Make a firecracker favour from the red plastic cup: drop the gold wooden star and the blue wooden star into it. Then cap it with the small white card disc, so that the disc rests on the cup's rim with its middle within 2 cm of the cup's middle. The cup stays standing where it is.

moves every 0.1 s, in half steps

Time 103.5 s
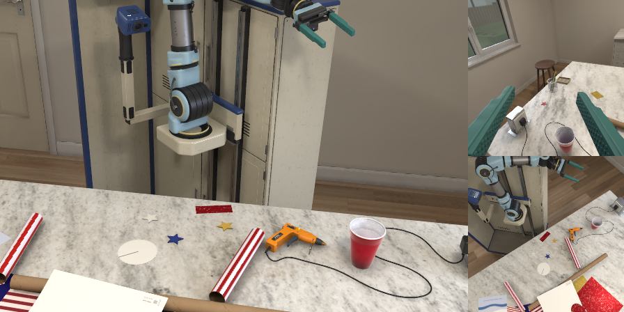C529 R572606602550522416414524455080e460588696

R500500500500500500496
R495508493507504495500
R487520485514508488500
R479534473523514481500
R474548467532518473500
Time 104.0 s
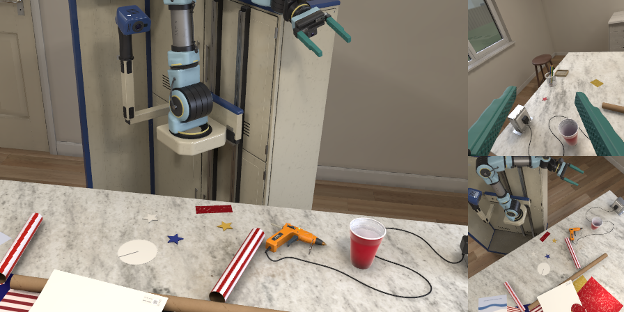C529 R569612598546528416414538466076e461588696

R470564460541526464500
R462574456548532457500
R457580457551538454500
R456582462551540454500
R456580465548544454500
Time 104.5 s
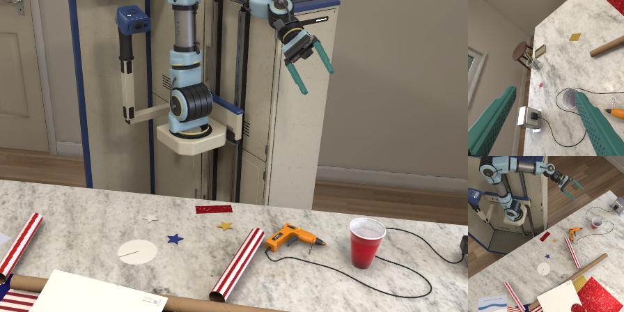C529 R559633587535549420436575518076e465586692

R455578471545546453500
R454576476544548455500
R455574481542550456500
R456572482541552457500
R457570484541554457500
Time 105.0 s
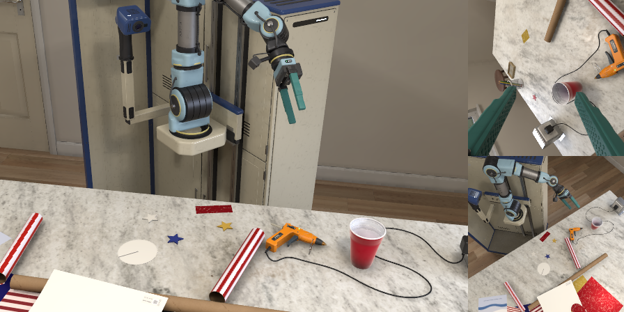C529 R547653581524567430492573568076e470586687

R458566488539556458500
R458566493536556460500
R459564497534558461500
R460562499534560461500
R461558500532562463500
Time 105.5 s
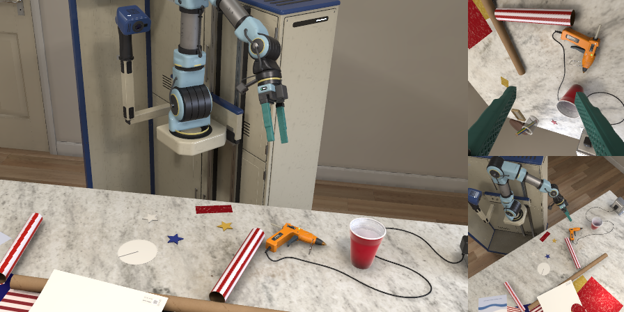C529 R536671579517581444556539573076e473585681

R462554502531562464500
R463554504531564464500
R465552505529566465500
R466548507529566468500
R466546507528566470500
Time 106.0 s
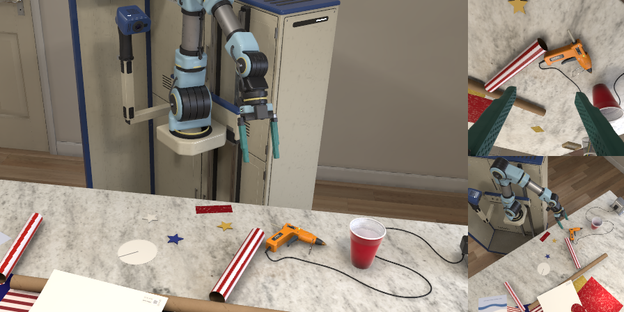C529 R526686580515590459596497529076e476585675

R469544507526568472500
R471542508526568472500
R472540510526568472500
R472540510525570473500
R472538510523572474500
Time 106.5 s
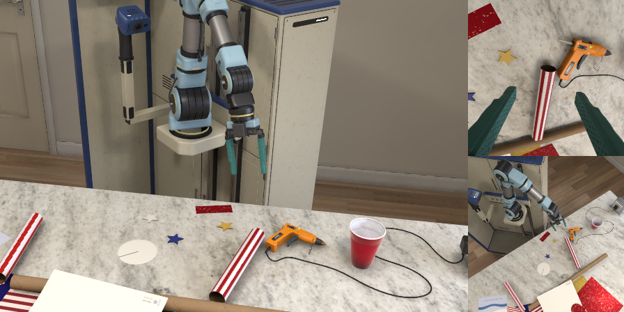C529 R519697582517594472588473461076e477586668

R472534510524570476500
R473534507526570477500
R476534507524572478500
R477534506522572479500
R477536506522572479500
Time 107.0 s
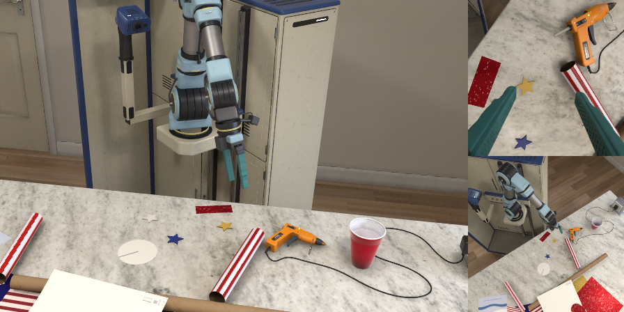C529 R512707584521596481536474410076e478587662

R478538503523574481500
R478542503525574483500
R478550503524574486500
R477562502524574488500
R480568502520562493500
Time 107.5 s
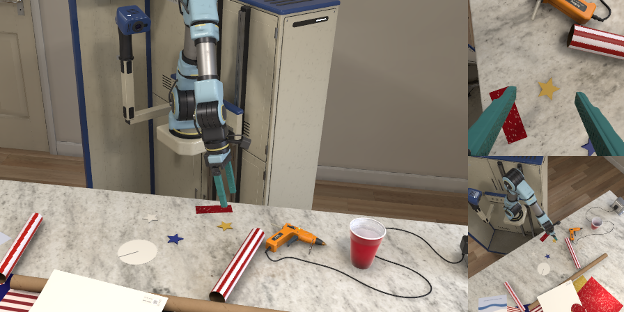C529 R506722585523596487466496406076e480589650

R483570504514542500500
R491558504508522504500
R495542503505508507500
R497524502
hold
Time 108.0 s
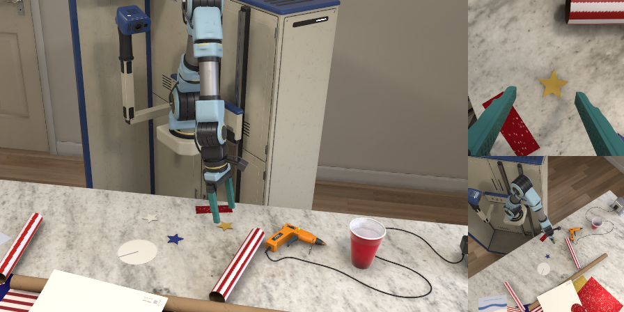C529 R504734586518598490452500412076e484594638

hold
hold
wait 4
R497518492500500500460
R494538485500500500460
R495538486500500500460
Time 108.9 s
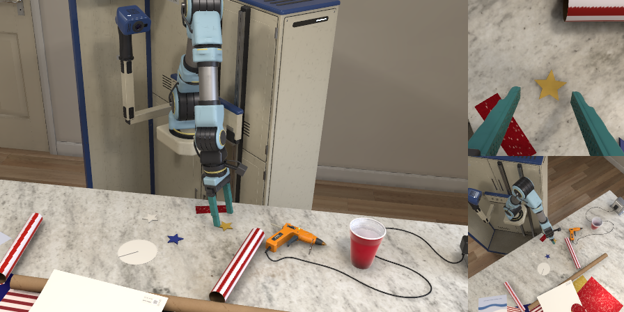C529 R503738584518598490452500412061e483597633

R497526495500500500462
hold
R498502501
hold
hold
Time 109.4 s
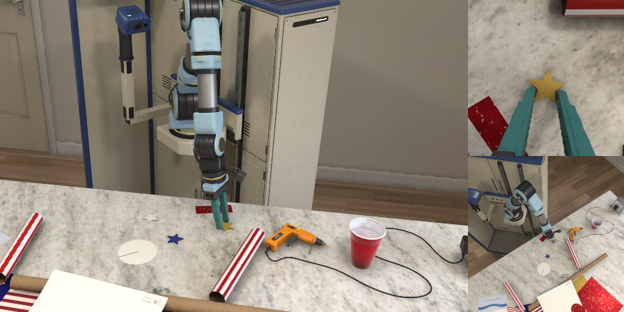C529 R503741583518598490453500412027e483598629

hold
R500500500500500500493
R505488497499500498504
R511472495497500495500
R520452493495502493500
R529438489496504491500
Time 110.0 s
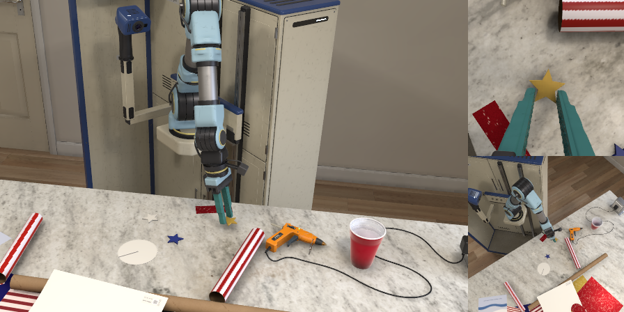C529 R506734582522597488452500412027e482596634

R546432482496506491500
R563430478496506491500
R576438473495508493500
R583450469497510495500
R588460465498510497500
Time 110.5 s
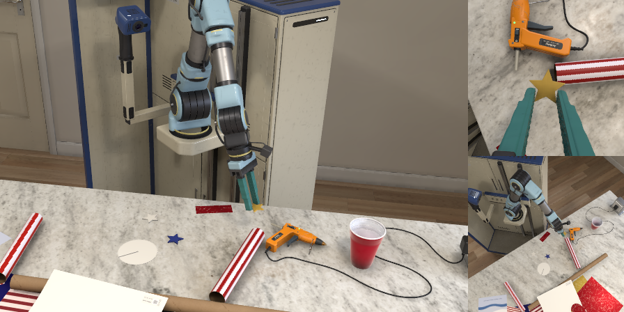C529 R526718575527595483445500416027e487592644

R586468466498510497500
R588470465498510497500
R591470466498510497500
R589470467497510500500
R589470467497510500500
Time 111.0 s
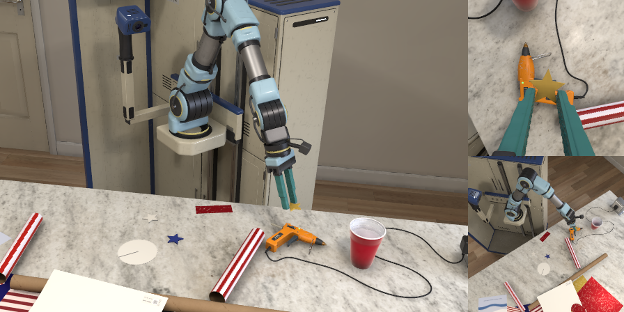C529 R550710565526594479438500422027e499595643

R591470466498510497500
R589472467498512497500e543522485
R589476467499510498500e540526477
R592482464499510498500e545532473
R594492463498510497500e554538472
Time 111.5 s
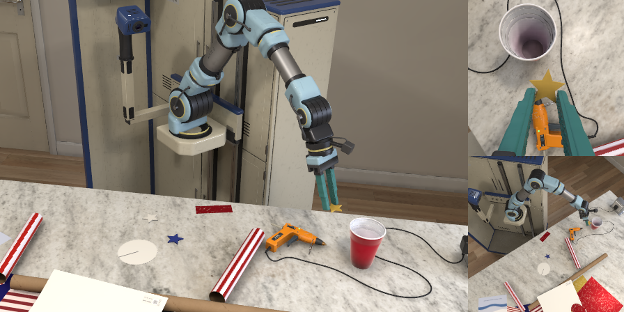C529 R575704556525594476430500429027e512602638

R591502466496508498500e559542476
R577514470496506498500
R560520477
R543520485499502498500
R526516489
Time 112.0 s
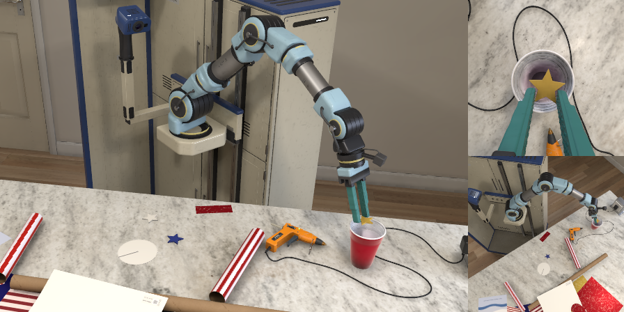C529 R593709549525593473427500432027e525613632

R514506495
R503500500
R498498501
hold
hold
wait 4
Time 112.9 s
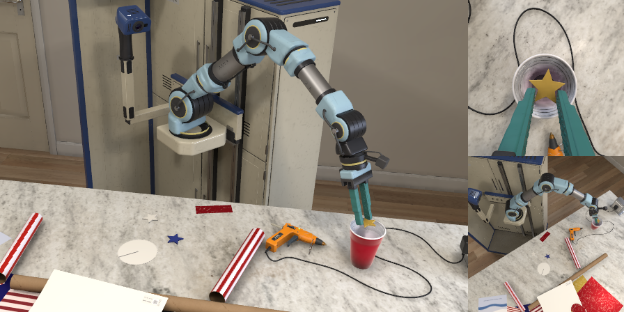C529 R594709549525593473427500432027e526615631

R498498501500500500540
R498498501500500500540
R497498500500500500540
R497498500500500500534
R498498501
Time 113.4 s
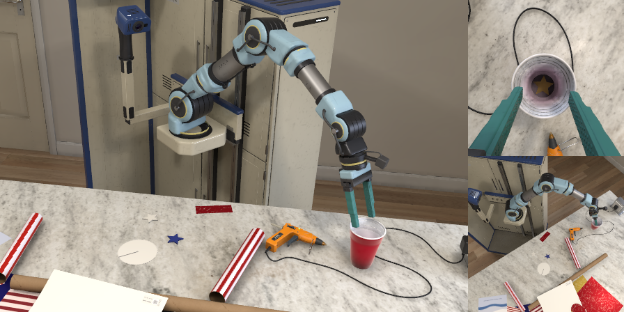C529 R594709549525593473427500432064e526615631

hold
hold
hold
R490492502
R473484504500502500500
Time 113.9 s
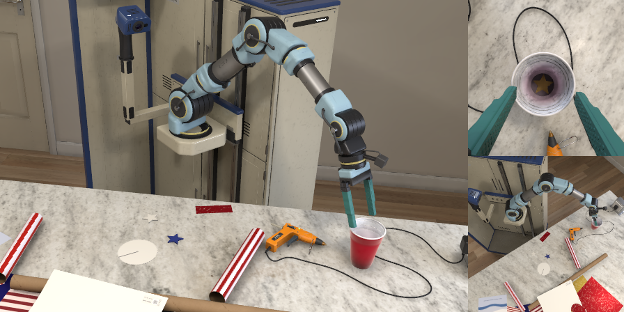C529 R592708549525593473427500432075e526614631

R451480507500504500500
R432482511502506499500
R414486514503508500500
R400496514501508502500
R394506516501508502500
